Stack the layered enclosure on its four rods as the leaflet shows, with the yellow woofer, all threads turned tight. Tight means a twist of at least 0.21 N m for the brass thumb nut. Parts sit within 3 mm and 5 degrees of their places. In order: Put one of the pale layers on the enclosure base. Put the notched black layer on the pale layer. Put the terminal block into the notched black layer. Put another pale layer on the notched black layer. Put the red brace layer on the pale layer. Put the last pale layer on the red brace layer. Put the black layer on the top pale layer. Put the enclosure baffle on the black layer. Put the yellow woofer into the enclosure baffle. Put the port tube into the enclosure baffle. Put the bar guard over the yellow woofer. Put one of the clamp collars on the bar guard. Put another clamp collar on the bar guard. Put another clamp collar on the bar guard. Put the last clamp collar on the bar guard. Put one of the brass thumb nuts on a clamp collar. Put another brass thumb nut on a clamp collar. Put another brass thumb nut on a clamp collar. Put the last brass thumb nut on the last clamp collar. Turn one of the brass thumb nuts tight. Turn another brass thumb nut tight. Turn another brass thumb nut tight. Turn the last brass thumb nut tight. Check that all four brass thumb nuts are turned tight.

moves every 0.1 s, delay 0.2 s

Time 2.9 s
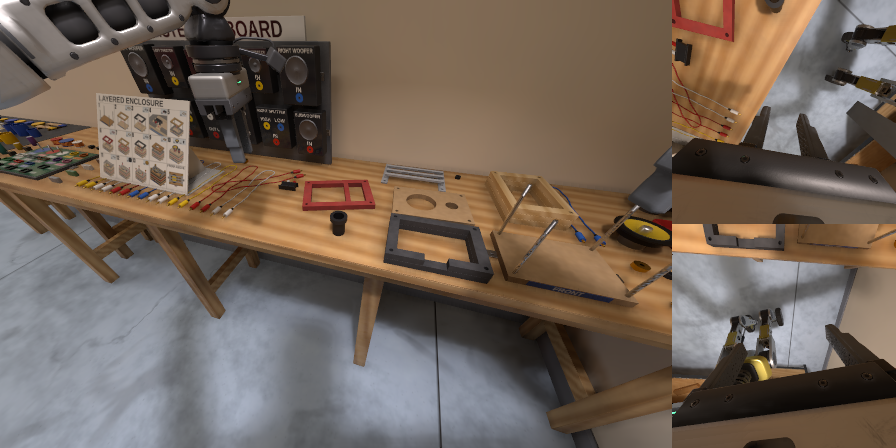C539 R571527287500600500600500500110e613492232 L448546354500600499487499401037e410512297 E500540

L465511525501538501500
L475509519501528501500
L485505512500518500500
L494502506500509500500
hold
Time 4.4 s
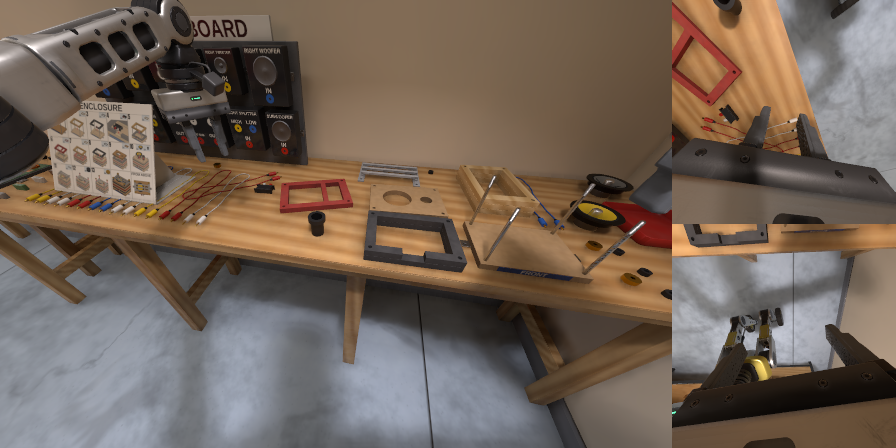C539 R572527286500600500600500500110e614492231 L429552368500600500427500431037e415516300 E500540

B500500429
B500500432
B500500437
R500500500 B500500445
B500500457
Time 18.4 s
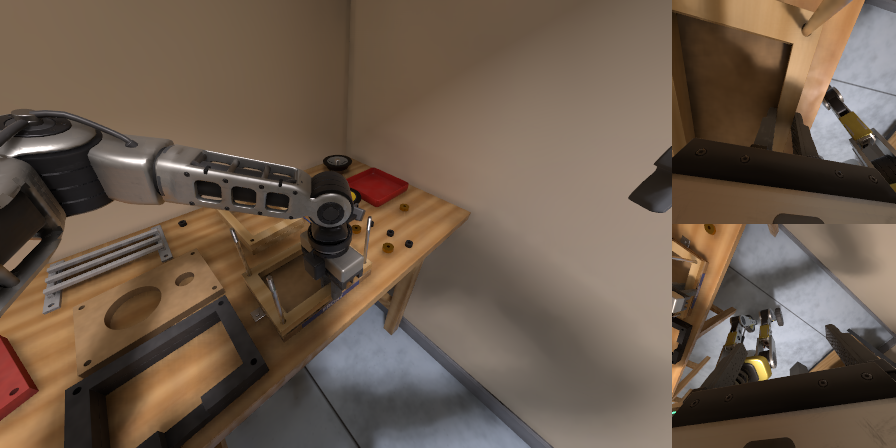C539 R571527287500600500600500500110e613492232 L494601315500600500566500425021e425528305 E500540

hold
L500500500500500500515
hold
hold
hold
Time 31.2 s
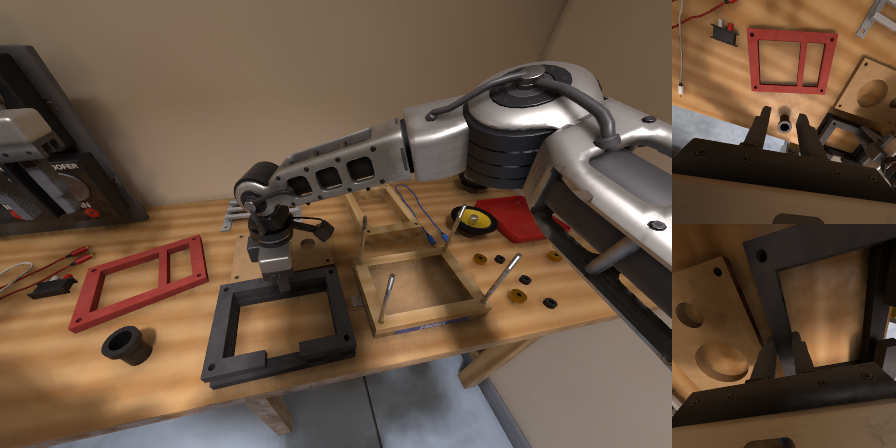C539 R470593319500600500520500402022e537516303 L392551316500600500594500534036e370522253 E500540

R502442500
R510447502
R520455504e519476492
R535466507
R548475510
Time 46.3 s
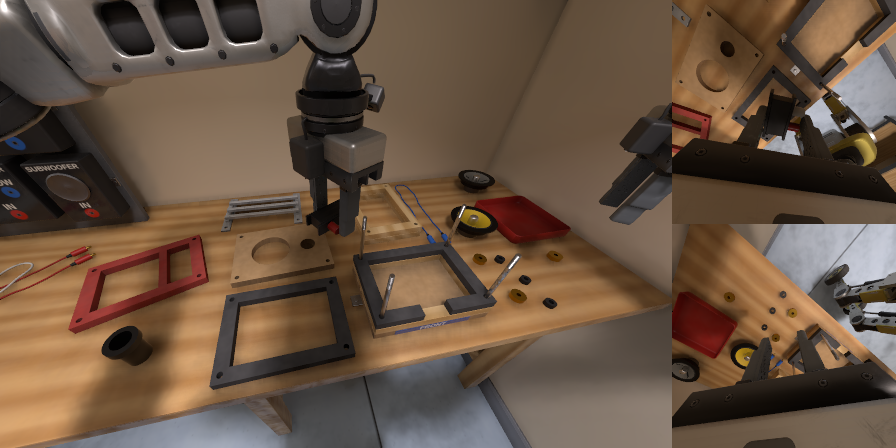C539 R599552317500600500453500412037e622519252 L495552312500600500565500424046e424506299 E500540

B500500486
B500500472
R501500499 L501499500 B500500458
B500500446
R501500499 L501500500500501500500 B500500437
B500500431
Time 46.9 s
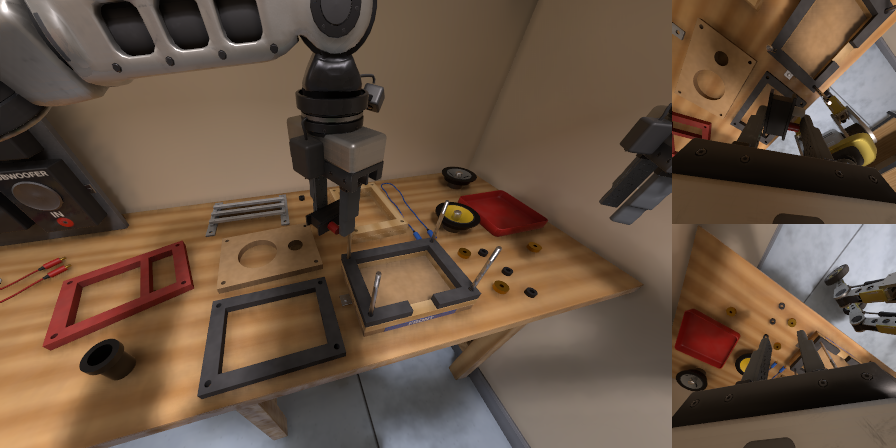C539 R599552317500600500453500412037e623519249 L495552312500600500565500424046e427506301 E500540

B500500429
B500500429
B500500433
B500500439
R500500500 B500500449
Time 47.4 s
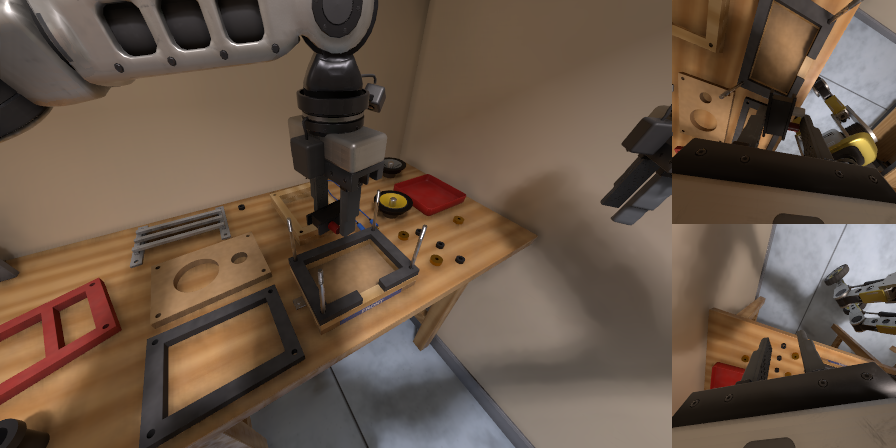C539 R599552317500600500453500412037e623519249 L495552312500600500565500424046e427506301 E500540

B500500461
B500500475
R499500501 B500500489
L499500500
R499500501
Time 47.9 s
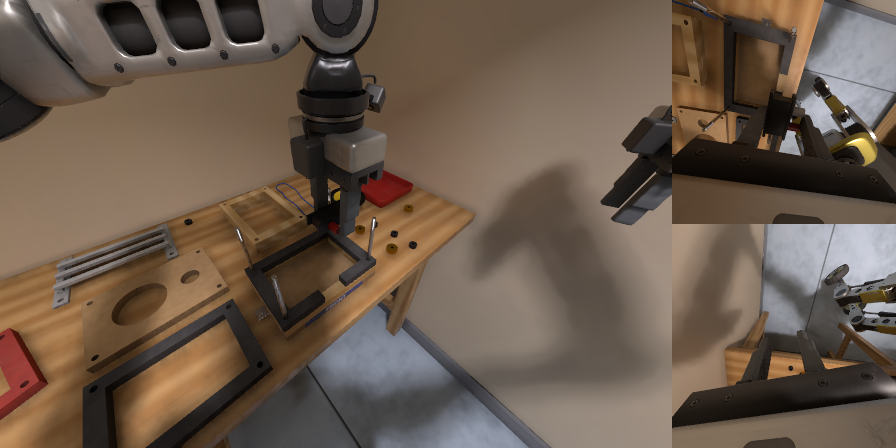C539 R599552317500600500453500412037e622519252 L495552312500600500565500424046e425506299 E500540

hold
R500500500
hold
hold
L500509500
L499520500
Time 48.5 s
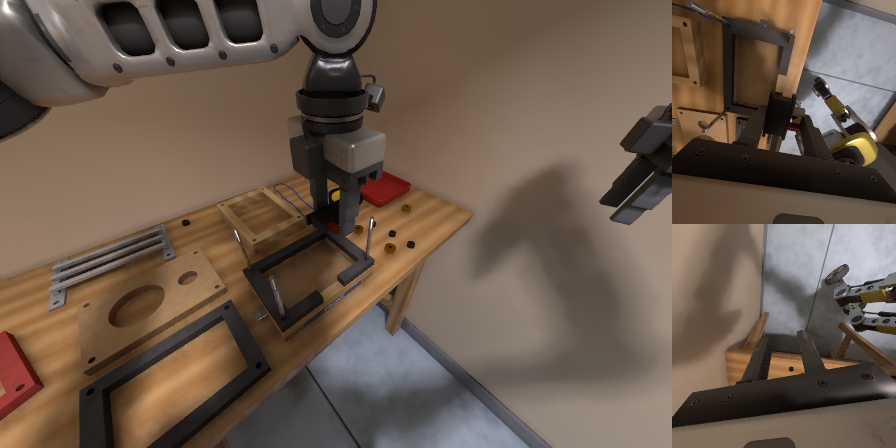C539 R599552317500600500453500412037e622519252 L495552312500600500565500424046e424506299 E500540

L498536500
L498548501
L499548501
L499541500e499517504
L499530500
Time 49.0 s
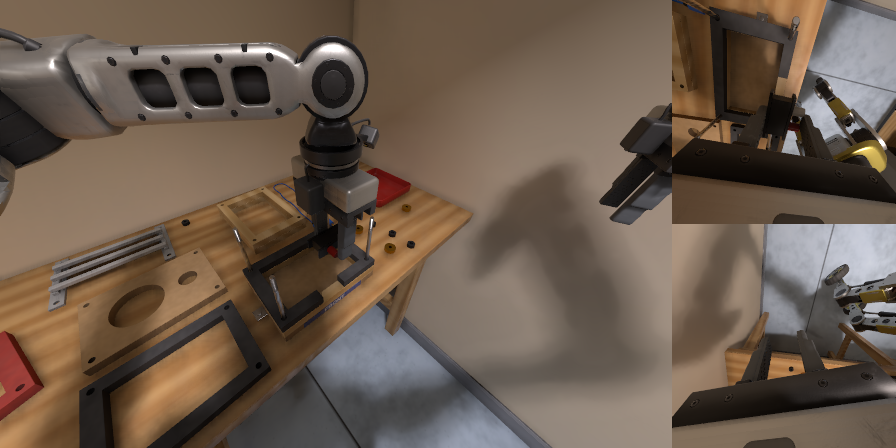C539 R599552317500600500453500412037e622519252 L494570312500600500565500424046e423516302 E500540

L499519500
L500511500
L500506500
L500503500
hold
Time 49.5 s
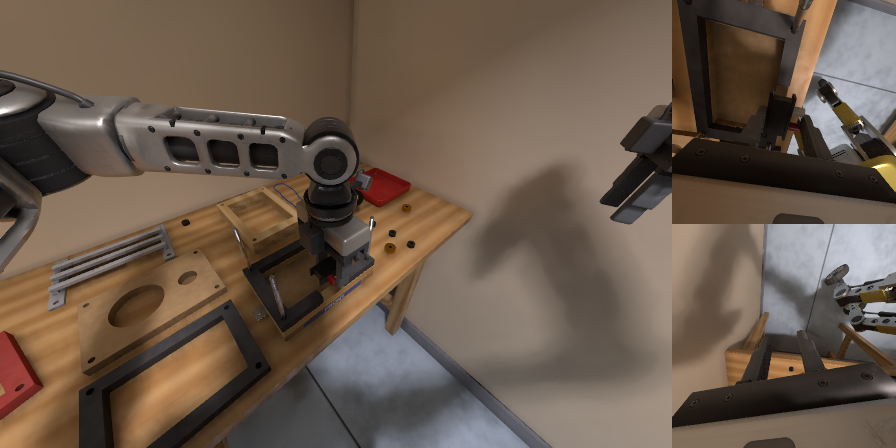C539 R599552317500600500453500412037e622519252 L494582313500600500565500424046e423520303 E500540

hold
L500502500498500500500
L499506500496500499500
L499512500494500498500
L498516501492500497500
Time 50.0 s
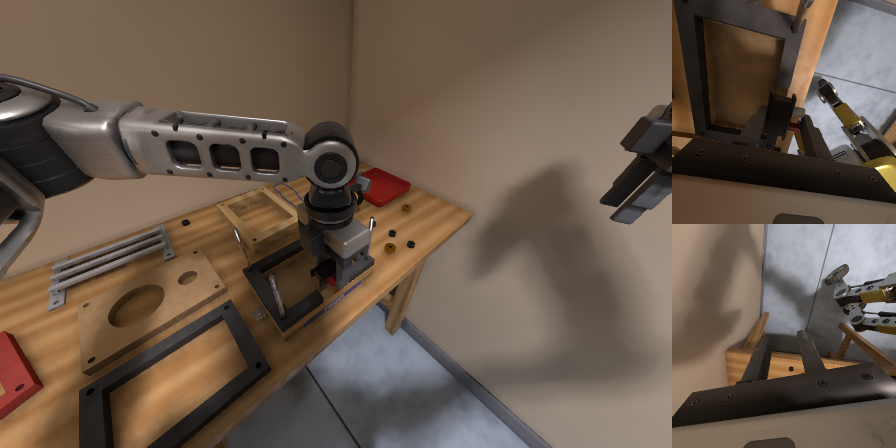C539 R599552317500600500453500412037e622519252 L494583313500600498565499424046e423522303 E500540

L498516500492500497500
L499514500494500498500
L500510500
L500506500
L501503501
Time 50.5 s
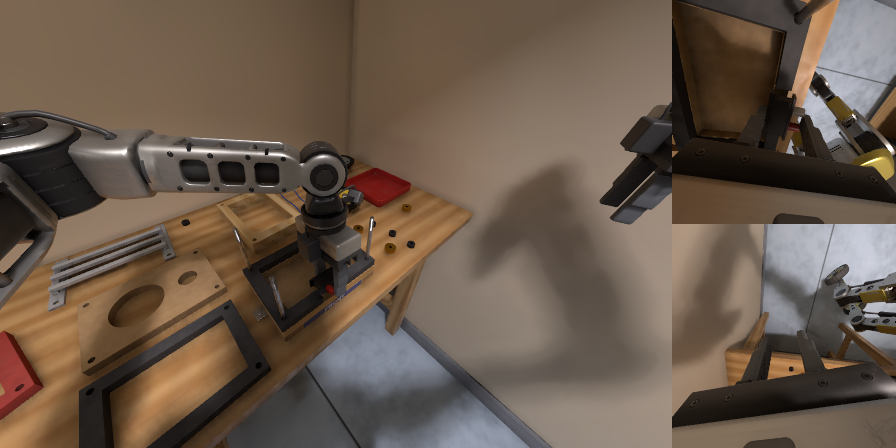C539 R599552317500600500453500412037e622519252 L493591313504599486564486425046e421529304 E500540

L502501501
L502500502
L502500501500500499500
L501500501501500498500
L500500500503499497500
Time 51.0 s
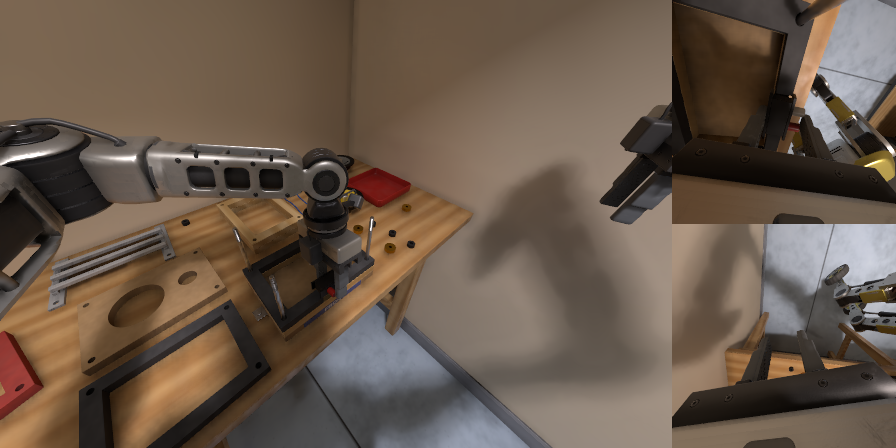C539 R599552317500600500453500412037e622519252 L494592313504599486564487425046e422529304 E500540

L500500499503499497500
L500501499502500498500
L501501498
L501500498
L501500498
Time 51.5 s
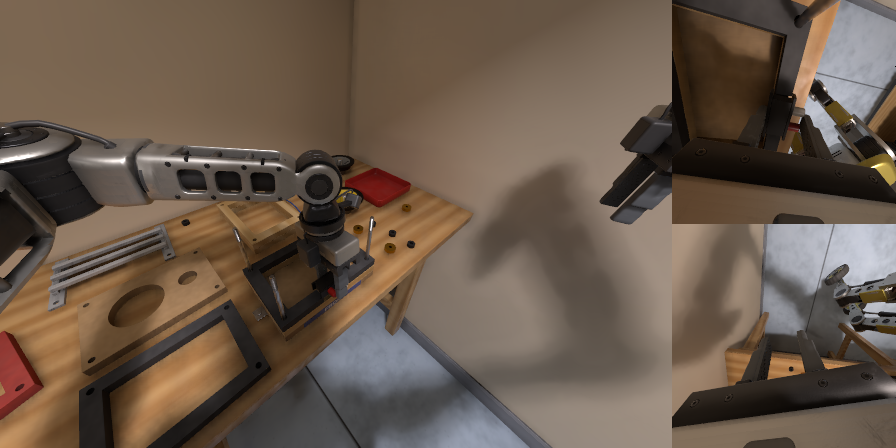C539 R599552317500600500453500412037e622519252 L494593313509599490564487424046e419530303 E500540

L500500498502500501500
L500501499504500503500
L500502499506500505500e510492502
L500503500506500505500
L499504501505500504500
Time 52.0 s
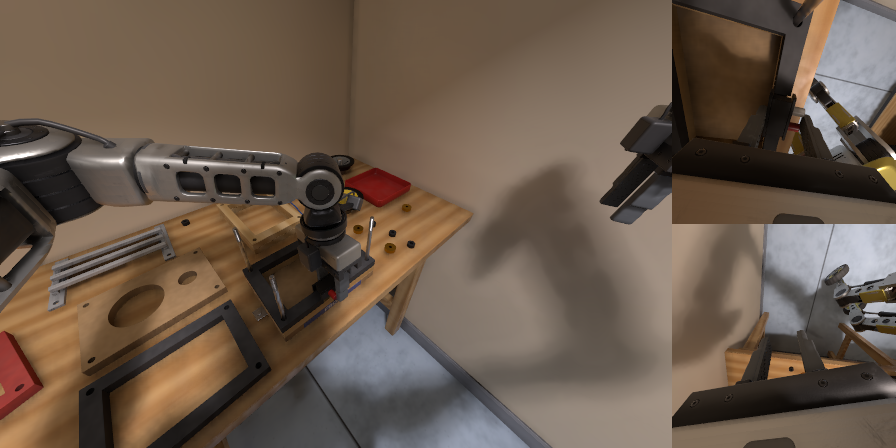C539 R599552317500600500453500412037e622518252 L494593312506600494565492424046e421528304 E500540

L499502501502500503500
hold
L500500500
hold
hold
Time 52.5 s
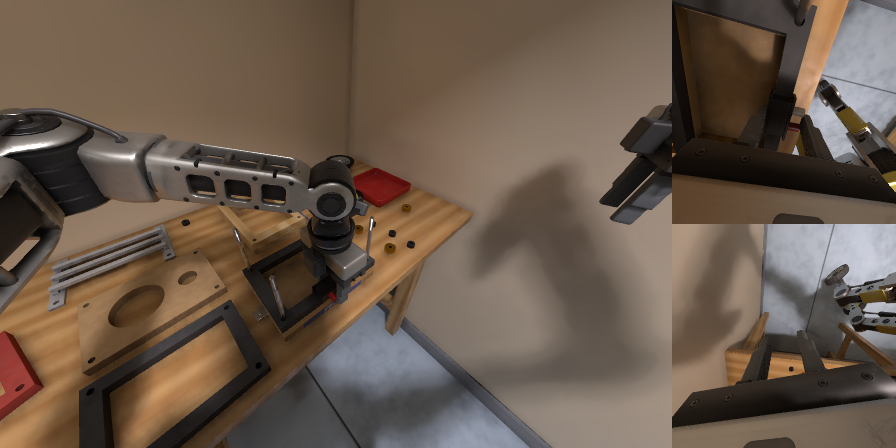C539 R599552317500600500453500412037e622519252 L494594313500600500565500424046e424527304 E500540

hold
hold
L500500499
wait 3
L500501500
L500503500
L500505500
L500507500
L500506500
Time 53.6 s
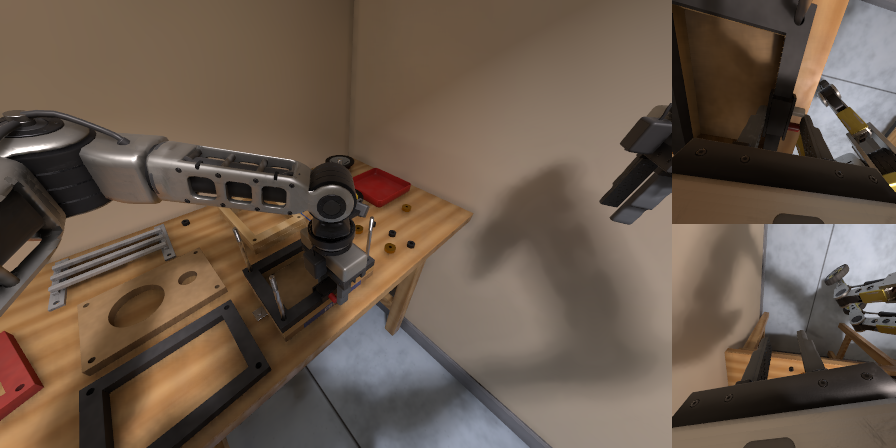C539 R599552317500600500453500412037e622519252 L494596312500600500565500424046e424527304 E500540

L500504500
hold
hold
L500501500501500500515
hold
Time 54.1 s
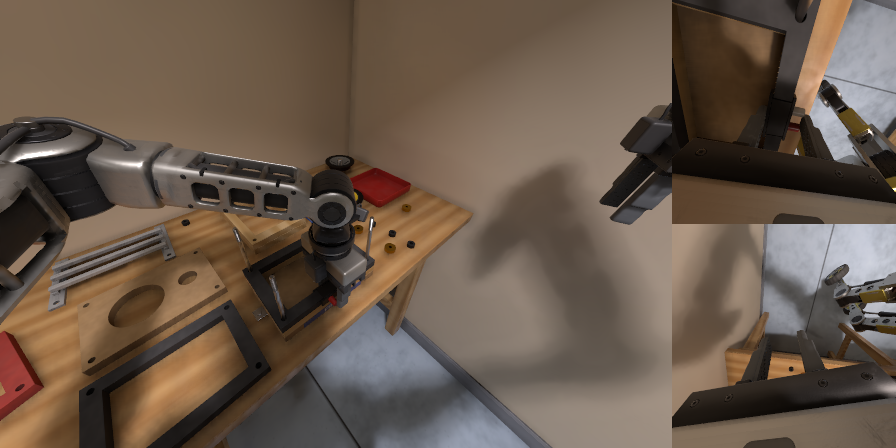C539 R599552317500600500453500412037e622519252 L494598312500600500565500424046e424529305 E500540

hold
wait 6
L500499500
hold
hold
hold
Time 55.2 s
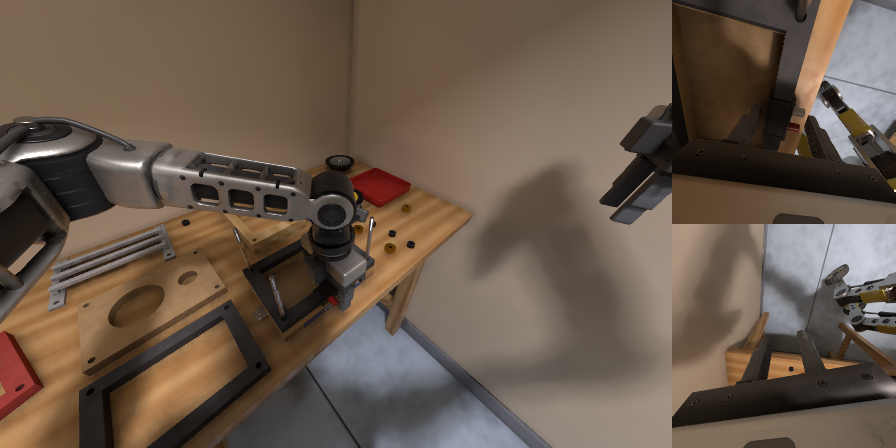C539 R599552317500600500453500412037e622519252 L494598312500600501565501424061e424528304 E500540

L499493501
L498485502500501500500
L493477506499505500500
L485473512499510500477e487486495
L475476522500517500500e478487492
L465484529500523500500
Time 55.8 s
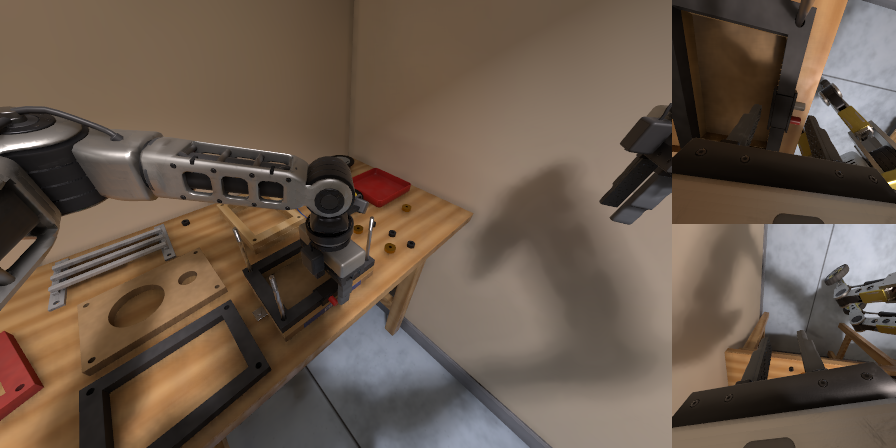C539 R599552317500600500453500412037e622518252 L492590314500600500561500421061e420524303 E500540

L458491535500527500500
L455494538500530500500
L454496540500532500500
L453496540500532501500
L453496540501532501500e488499493
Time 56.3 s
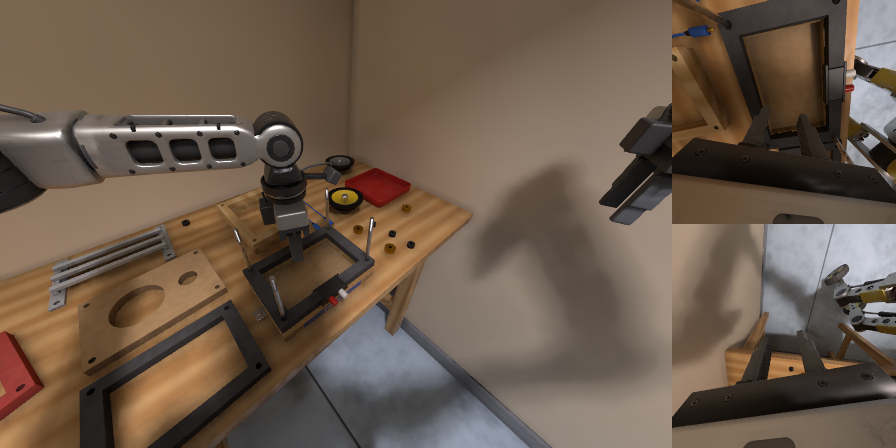C539 R599552317500600500453500412037e622519252 L471583332501600500517500402038e406525298 E500540

L453496539501532500500
L453495540501532500500
L454496539500532501500
L458499537500530501500
L463503533501527500500
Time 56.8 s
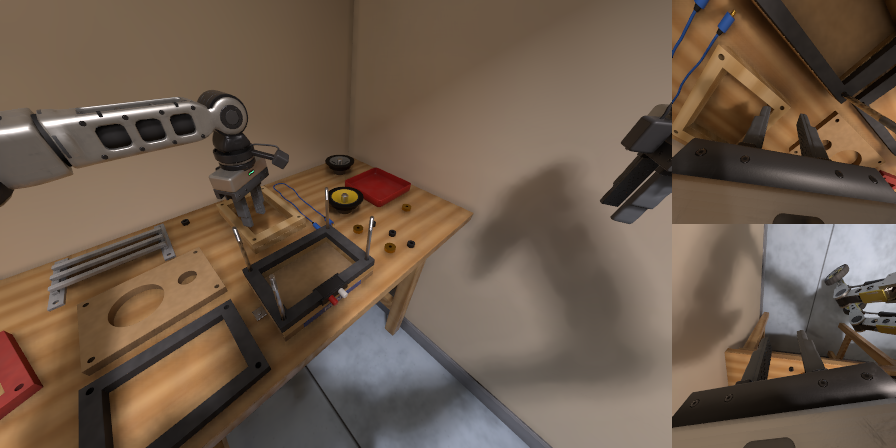C539 R599551317500600500453500412037e622518252 L445580354501600500459500409038e403525296 E500540

L471509525501521500500
L481513517501514501500
L491514509501508501500
L498511504
L500506501
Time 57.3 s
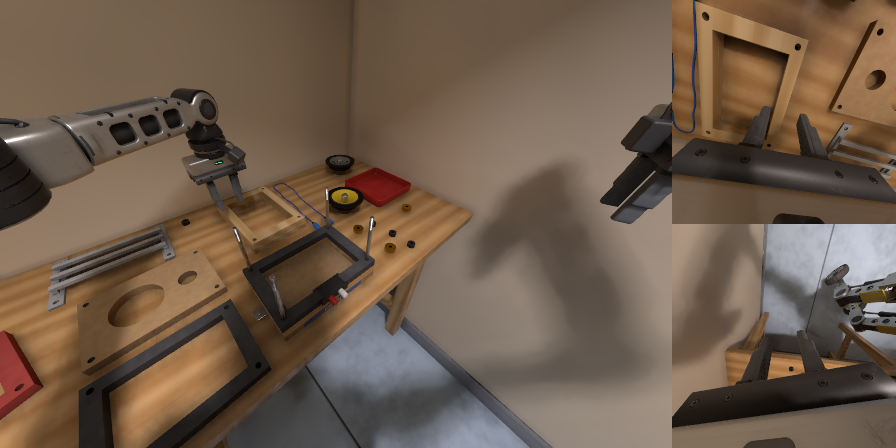C539 R599551317500600500453500412037e622518252 L429584368500600500428500431038e407529299 E500540

L500502500
hold
hold
L500504500
L500510500
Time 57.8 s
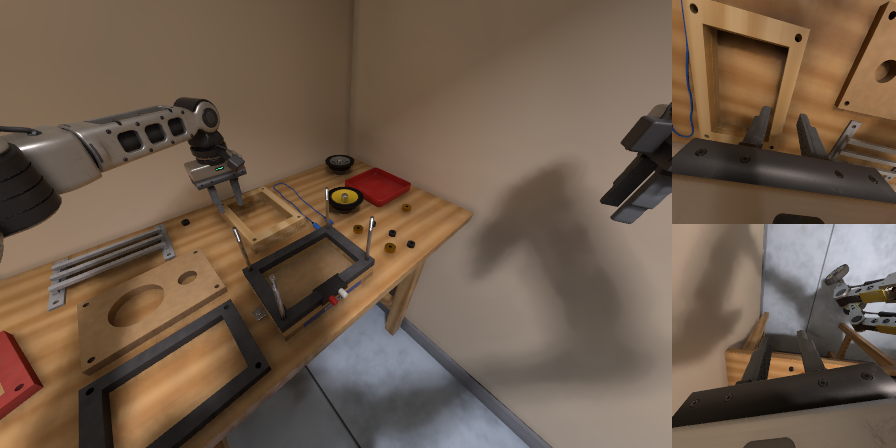C539 R599551317500600500453500412037e622518252 L428586368500600500427500432038e407530299 E500540

L500518500e501504501
L501523501
L501524501
L500522500
L500516500
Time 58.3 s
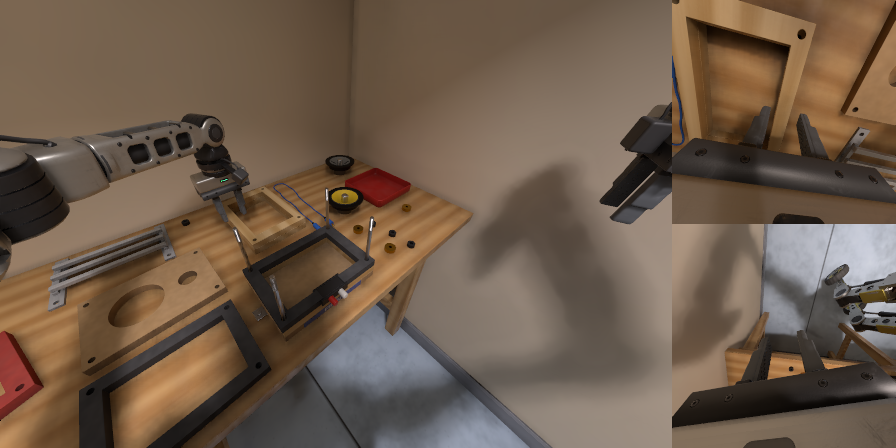C539 R599552317500600500453500412037e622519252 L429596368500600500427500432038e408534299 E500540

L500510500
L500505500
L500502500
hold
L500500500500500500462
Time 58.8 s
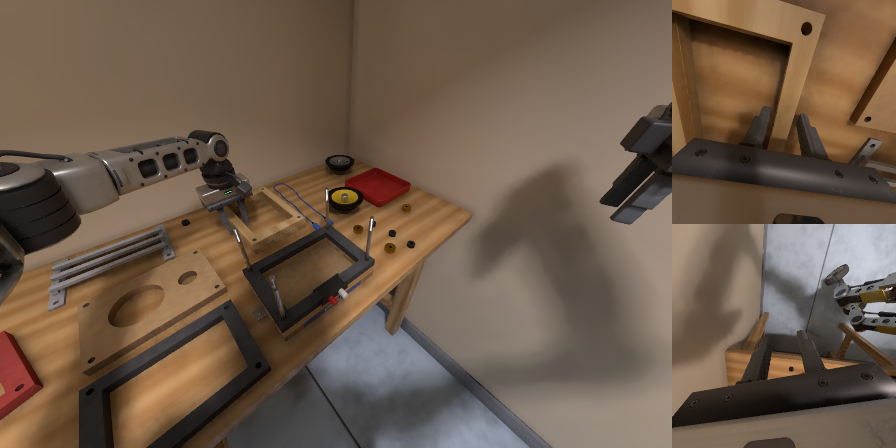C539 R599552317500600500453500412037e622519252 L428602368500600501427500432038e408537299 E500540

hold
hold
hold
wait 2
L502492498500499500500
L504482496500497500500
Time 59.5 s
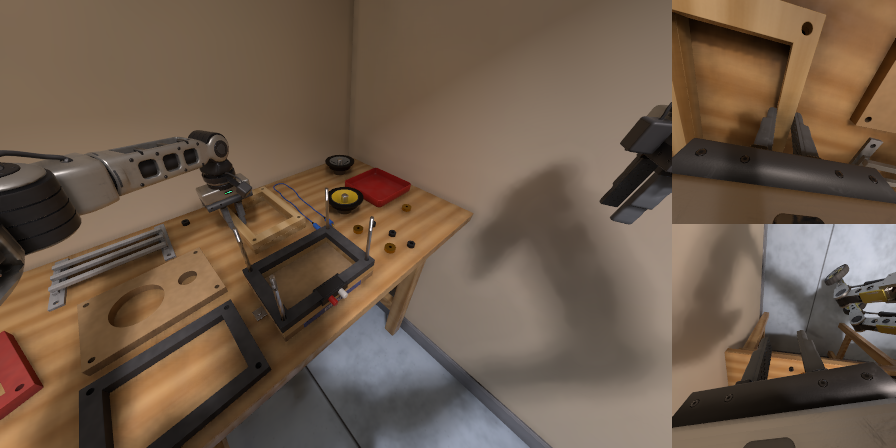C539 R599552317500600500453500412037e622519252 L428602368500600501427500432021e408537299 E500540

L511468490500492500500
L517458483500486499500
L525453475500481499500e486475491
L530453470500477499500e489472491
L532453467500475500500
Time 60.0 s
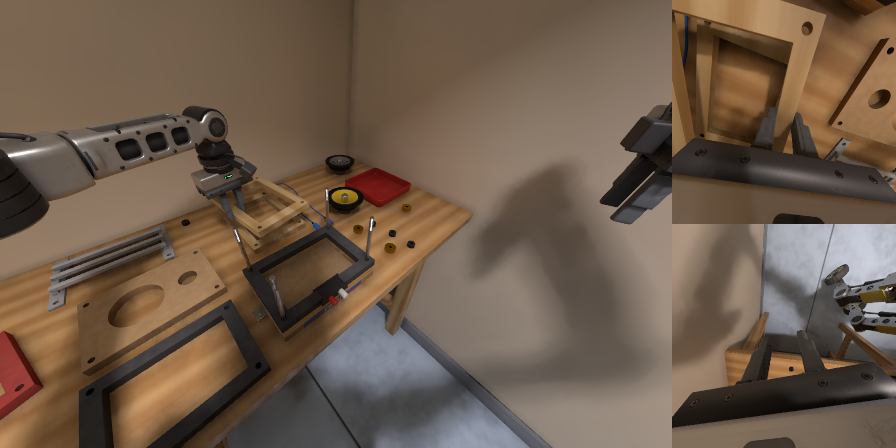C539 R599552317500600500453500412037e622519252 L436584361500600500442500418021e403528296 E500540

L533454466500474500500
L534456465500473499500
L536460464500472499500
L538467461500470499500
L541474458499468499500e510478499
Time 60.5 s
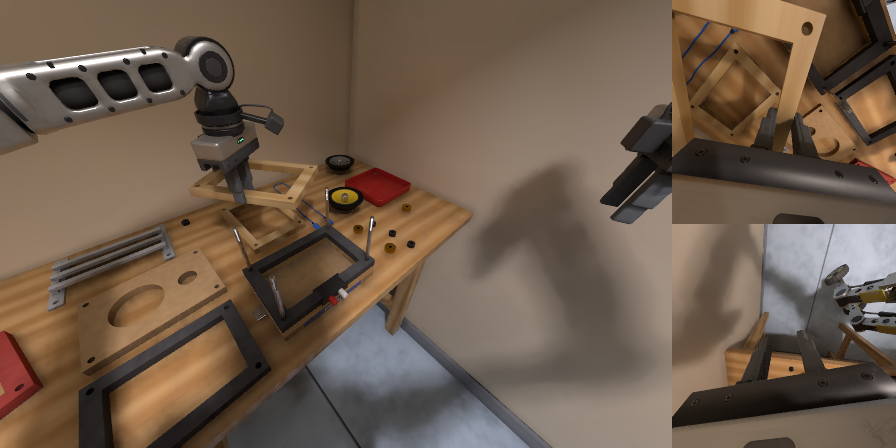C539 R599551317500600500453500412037e622518252 L454560342499600501489501401021e402515293 E500540

L544480456499466499500e514477500
L544485456500465500500e517479501
L541491460500469500500e519482502
L534495466500474499500
L523500477500482499500
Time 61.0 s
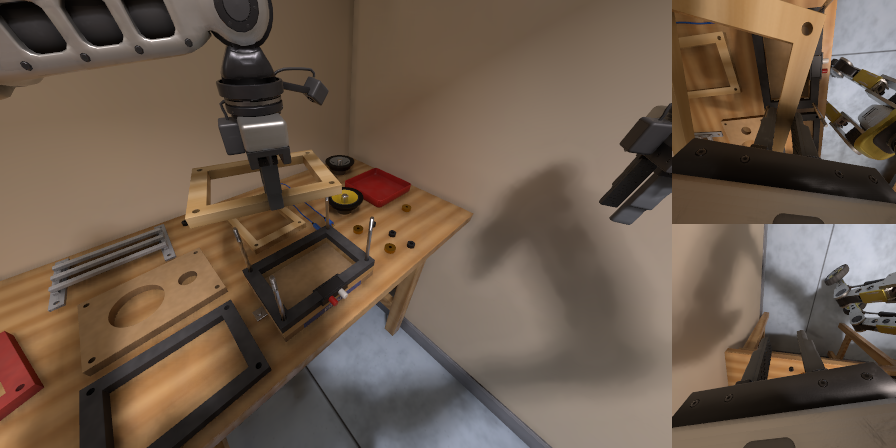C539 R599552317500600500453500412037e622519252 L476551319499600500549501413021e410504293 E500540

L514505487500490500500
L507508494500495500500
L502507498
L500505500
L500503501
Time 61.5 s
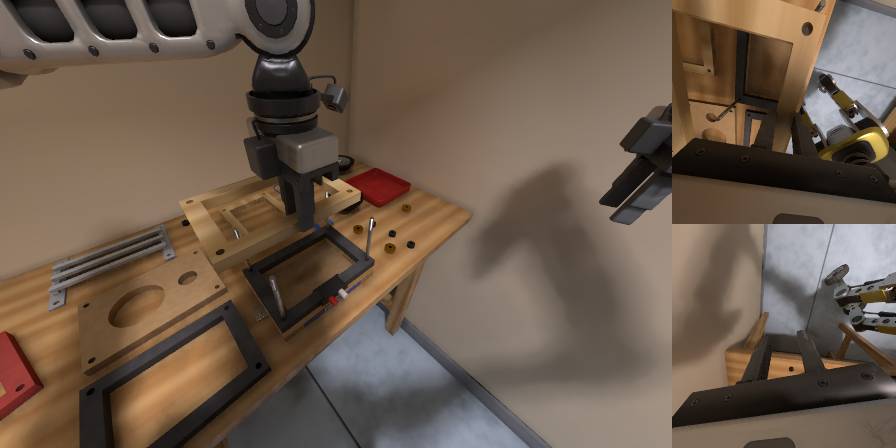C539 R599552317500600500453500412037e622519252 L483553312500600500565500424021e413503294 E500540

hold
hold
hold
L504502501
L510506502
L517511505
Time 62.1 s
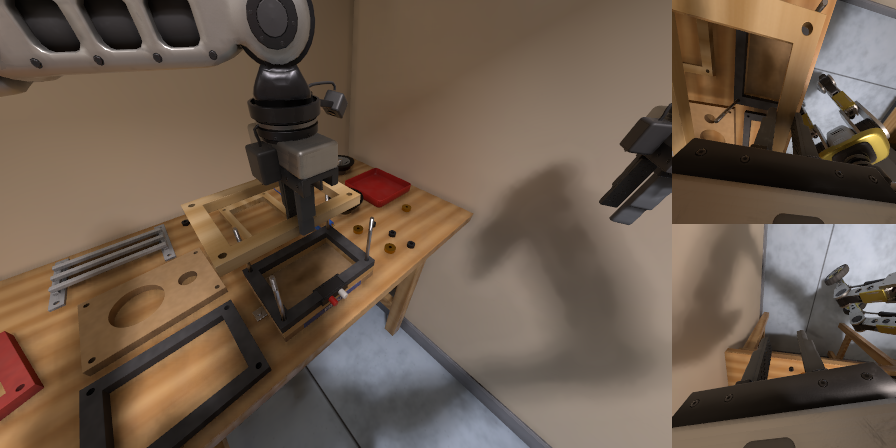C539 R599552317500600500453500412037e622519252 L483554312500600500565500424021e413503294 E500540

L522515507
L521515506
L516514504
L509512502e508502503
L503510501e503501501
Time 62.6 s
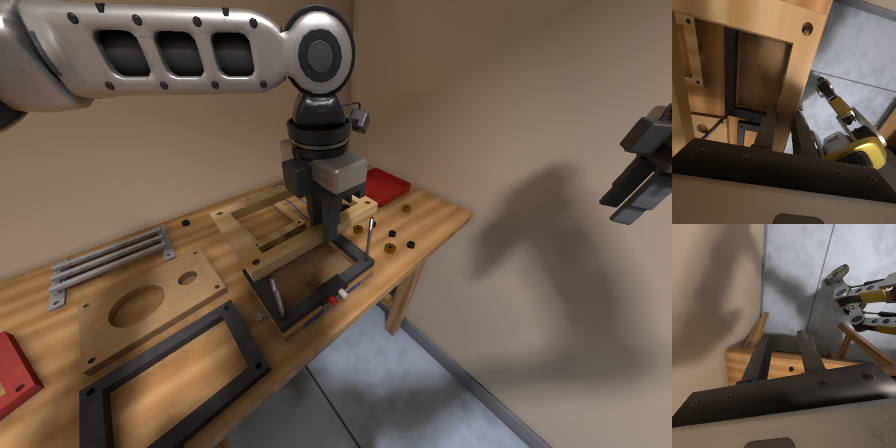C539 R599552317500600500453500412037e622519252 L492560315500600500565500424021e422506298 E500540

L500508500e500502501
L500506500e500502501
hold
hold
hold
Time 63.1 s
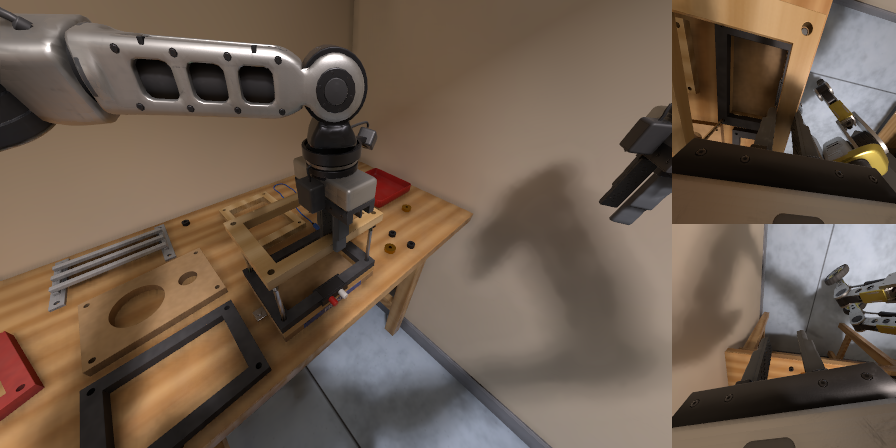C539 R599552317500600500453500412037e622519252 L495566315500600500565500424021e424508300 E500540

L500502500
L500506500
L500511500
L499515500
L500514501
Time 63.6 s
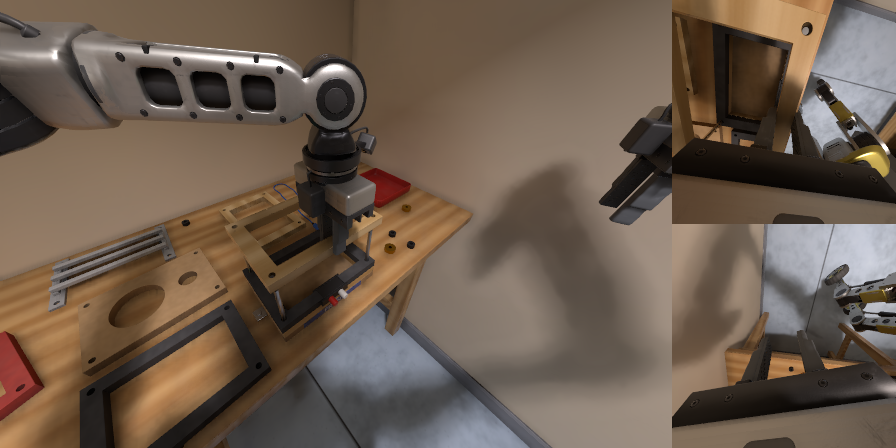C539 R599552317500600500453500412037e622519252 L495569315500600500565500424021e424509300 E500540

L500510500
L500504500
hold
hold
L500503500
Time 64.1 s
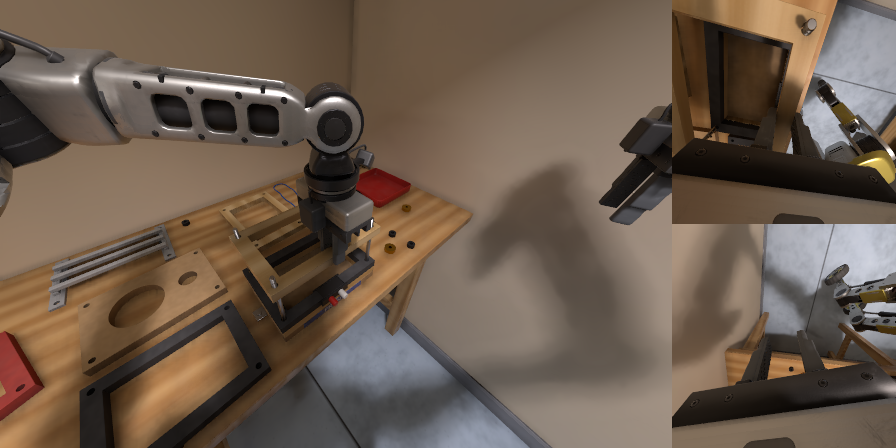C539 R599552317500600500453500412037e622519252 L494574316500600500565500424021e424511301 E500540

L500508500
L500515500
L500521500
L500525500e502510503
L500526500e503510503
L500524500e502510503
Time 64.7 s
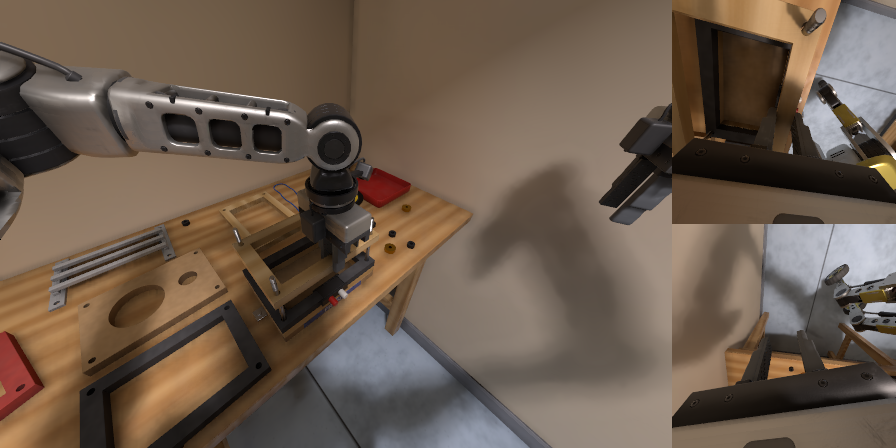C539 R599552317500600500453500412037e622519252 L494582315500600500565500424021e425516303 E500540

L500521500e503510503
L500514500e503507502
L500508501e502504501
Le500501500
hold
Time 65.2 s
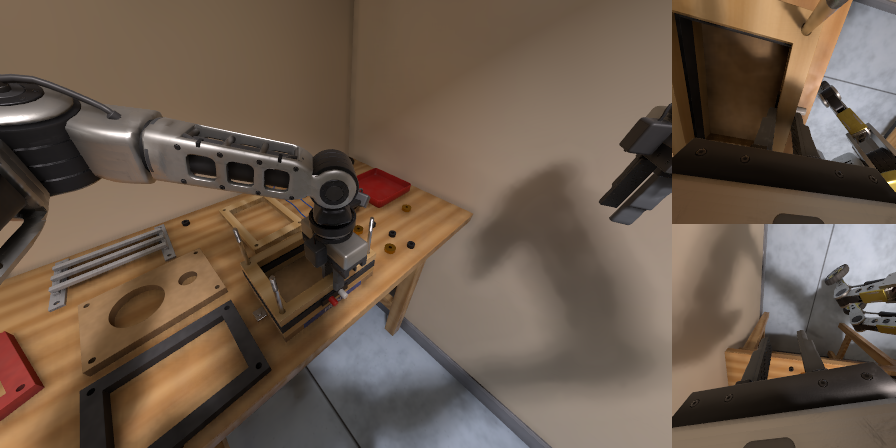C539 R599552317500600500453500412037e622519252 L495593315500600500565500424021e426520304 E500540

hold
hold
L500501500500500500515
hold
hold
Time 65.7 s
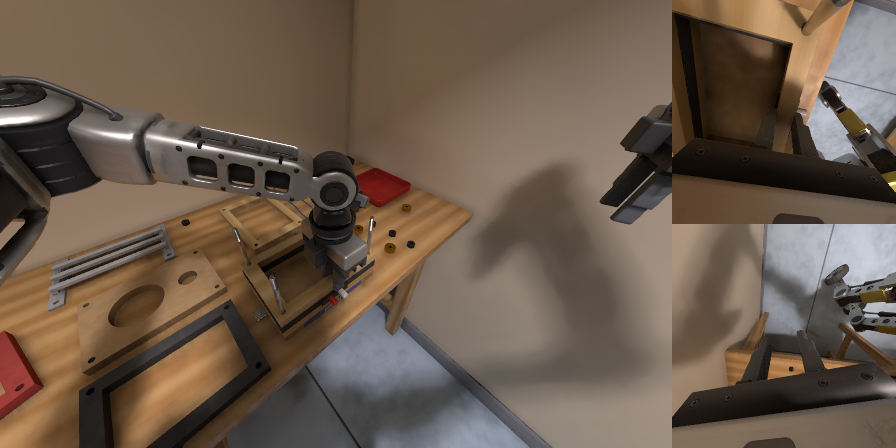C539 R599552317500600500453500412037e622519252 L495593316500600500565500424036e426520304 E500540

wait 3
L500492500
L499483500
L497469501
L493459501e492479493
L484456502500499500500e483477489
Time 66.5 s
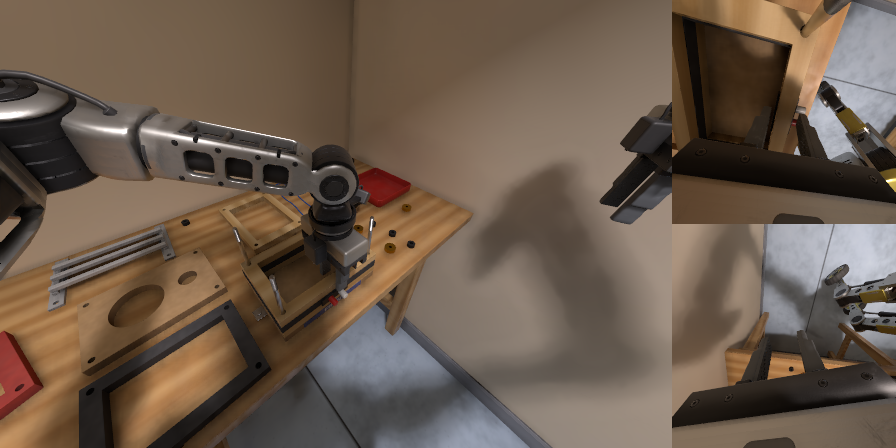C539 R599552317500600500453500412037e622519252 L494588316500600500565500424036e424517303 E500540

L472460503e474481486
L459467505500499500500
L450472507500498500500
L445476507500497500500
L443479507e459499473
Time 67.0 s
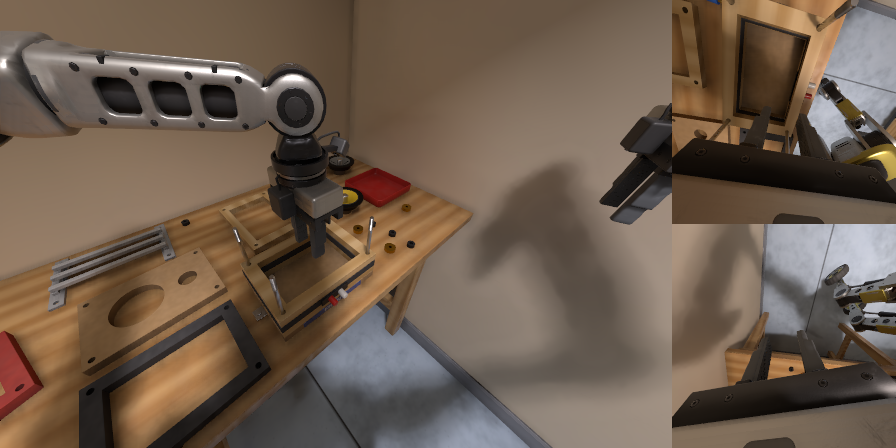C539 R599552317500600500453500412037e622519252 L479566318500600501566500425036e408509294 E500540

L441483507499498501500e462501472
L440487508499497501500e464507472
L439492509e467509471
L438495509500498501500e471510471
L438496508500497501500e474512472
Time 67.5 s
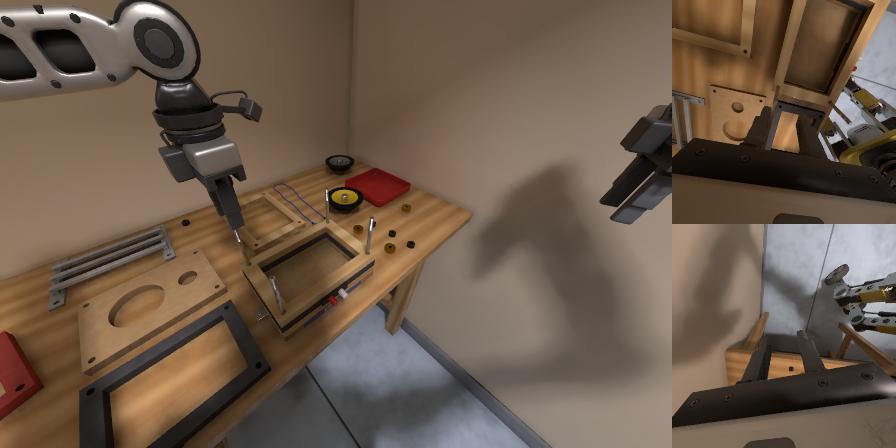C539 R599552317500600500453500412037e622519252 L447557322500600500570500428036e387511279 E500540

L438497508500497500500e478512474
L438497508500497500500e483510477
L438497508e487507480
L438496509500498501500
L439496509500497501500
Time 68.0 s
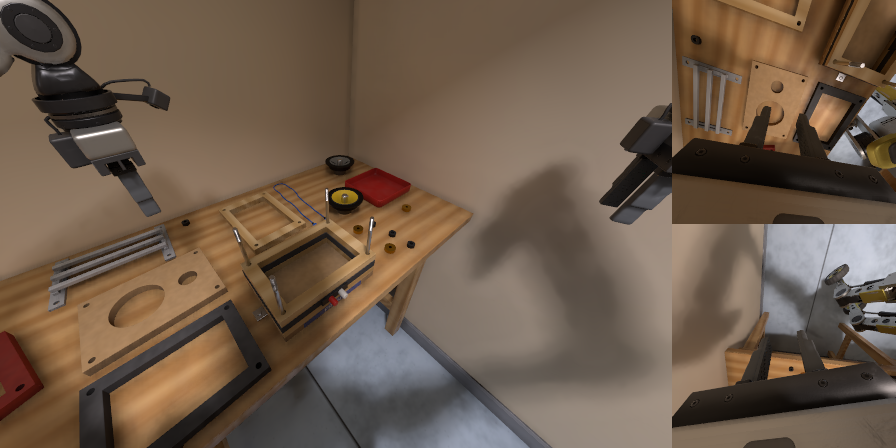C539 R599552317500600500453500412037e622519252 L416555326501600500573499431036e377516267 E500540

L441497508500497501500
L446497507
L460498506501499501500
L475499505
L489499503500499501500
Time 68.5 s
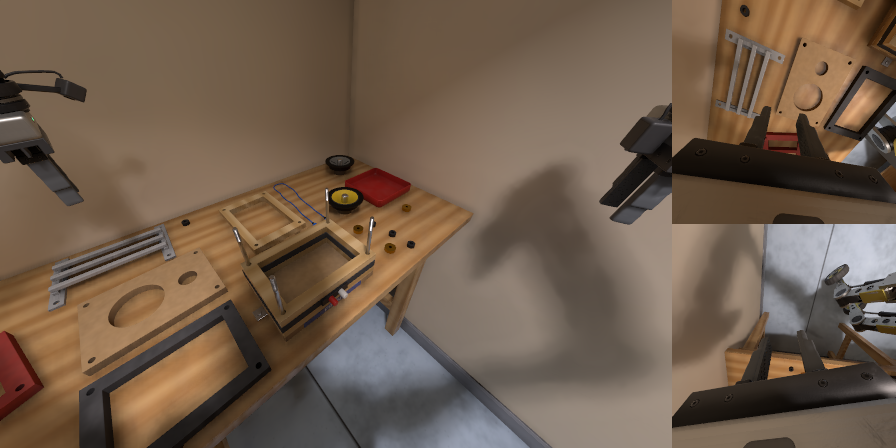C539 R599552317500600500453500412037e622519252 L382553330501600500576499435036e373519261 E500540

hold
hold
hold
L500500500
B499500501
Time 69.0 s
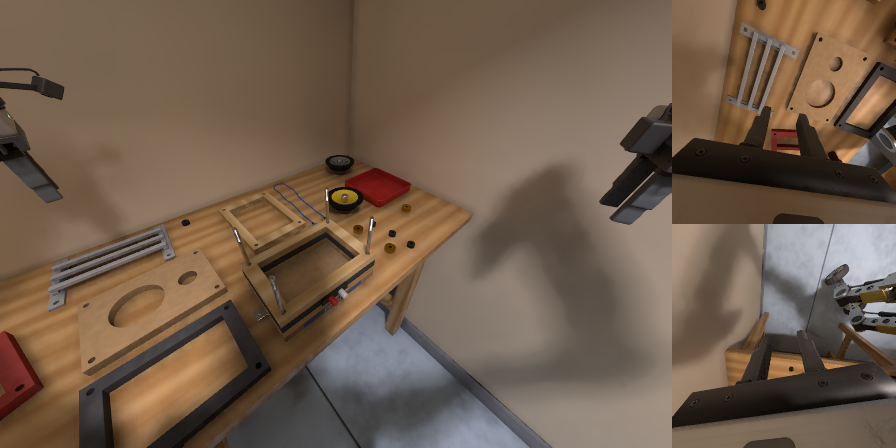C539 R599552317500600500453500412037e622519252 L377553331500600500576500435036e374519262 E500540

B490500507
B475500517
B461499527
R499498497 L499498496 B453498533
B452498533
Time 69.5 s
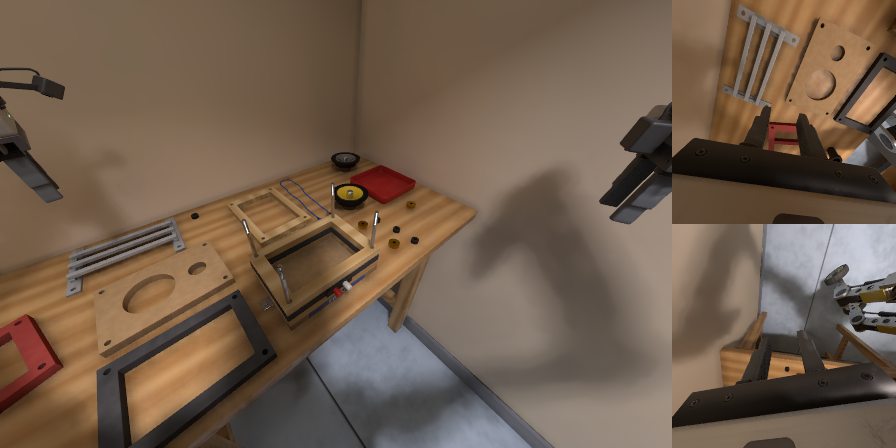C539 R599552317500600500453500412037e622518252 L377553331500600500576500435036e374519262 E500540

B461499527
B476500516
R501501502 L501501503 B490500506
L501502504 B488500503
B474500507
